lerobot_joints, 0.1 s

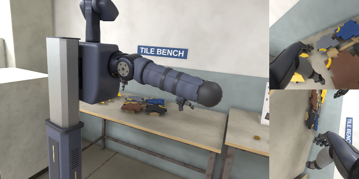R joints 7 81 -24 119 70 -21 -60, 517 -331 171, 74 -18 -64, 22 98 -2, 67, tips 14 6 125, 21 87 126, 4 88 125, -12 89 122, -28 91 109. L joints 51 41 -56 119 20 -102 83, 552 201 191, 18 0 -98, -86 -48 -15, 96, tips 15 12 123, 21 -106 124, 4 -106 125, -13 -107 122, -28 -104 102. Torso joints 689. Base. Camera -561 -715 530, 78 57 -24, 60 -80 6
{"right_j1.pos": 6.5, "right_j2.pos": 81.5, "right_j3.pos": -24.2, "right_j4.pos": 119.4, "right_j5.pos": 69.9, "right_j6.pos": -21.0, "right_j7.pos": -59.6, "right_grip.pos": 70, "right_thumb_x.pos": 14.5, "right_thumb_y.pos": 5.7, "right_thumb_z.pos": 124.6, "right_index_x.pos": 21.0, "right_index_y.pos": 87.4, "right_index_z.pos": 125.7, "right_middle_x.pos": 4.1, "right_middle_y.pos": 87.9, "right_middle_z.pos": 125.3, "right_ring_x.pos": -12.4, "right_ring_y.pos": 89.0, "right_ring_z.pos": 121.7, "right_little_x.pos": -27.6, "right_little_y.pos": 90.6, "right_little_z.pos": 108.8, "left_j1.pos": 51.2, "left_j2.pos": 40.6, "left_j3.pos": -55.8, "left_j4.pos": 118.8, "left_j5.pos": 19.7, "left_j6.pos": -102.0, "left_j7.pos": 82.8, "left_grip.pos": 100, "left_thumb_x.pos": 15.0, "left_thumb_y.pos": 12.0, "left_thumb_z.pos": 123.1, "left_index_x.pos": 21.1, "left_index_y.pos": -105.6, "left_index_z.pos": 124.2, "left_middle_x.pos": 4.0, "left_middle_y.pos": -106.2, "left_middle_z.pos": 125.3, "left_ring_x.pos": -12.6, "left_ring_y.pos": -106.9, "left_ring_z.pos": 121.5, "left_little_x.pos": -28.2, "left_little_y.pos": -104.4, "left_little_z.pos": 102.2, "t1.pos": 688.9, "forward.pos": 0.0, "left.pos": 0.0, "turn_left.pos": 0.0}

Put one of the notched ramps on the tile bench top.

{"right_j1.pos": 6.6, "right_j2.pos": 81.4, "right_j3.pos": -24.2, "right_j4.pos": 119.4, "right_j5.pos": 69.8, "right_j6.pos": -21.1, "right_j7.pos": -59.5, "right_grip.pos": 70, "right_thumb_x.pos": 14.6, "right_thumb_y.pos": 5.7, "right_thumb_z.pos": 125.0, "right_index_x.pos": 21.0, "right_index_y.pos": 87.6, "right_index_z.pos": 125.7, "right_middle_x.pos": 4.0, "right_middle_y.pos": 87.9, "right_middle_z.pos": 125.4, "right_ring_x.pos": -12.5, "right_ring_y.pos": 88.8, "right_ring_z.pos": 121.7, "right_little_x.pos": -27.5, "right_little_y.pos": 90.7, "right_little_z.pos": 109.0, "left_j1.pos": 51.2, "left_j2.pos": 40.6, "left_j3.pos": -55.8, "left_j4.pos": 118.8, "left_j5.pos": 19.7, "left_j6.pos": -102.0, "left_j7.pos": 82.8, "left_grip.pos": 100, "left_thumb_x.pos": 15.0, "left_thumb_y.pos": 11.9, "left_thumb_z.pos": 123.1, "left_index_x.pos": 21.1, "left_index_y.pos": -105.6, "left_index_z.pos": 124.2, "left_middle_x.pos": 4.0, "left_middle_y.pos": -106.2, "left_middle_z.pos": 125.3, "left_ring_x.pos": -12.6, "left_ring_y.pos": -106.9, "left_ring_z.pos": 121.5, "left_little_x.pos": -28.2, "left_little_y.pos": -104.3, "left_little_z.pos": 102.2, "t1.pos": 688.9, "forward.pos": 0.0, "left.pos": 0.0, "turn_left.pos": 0.1}
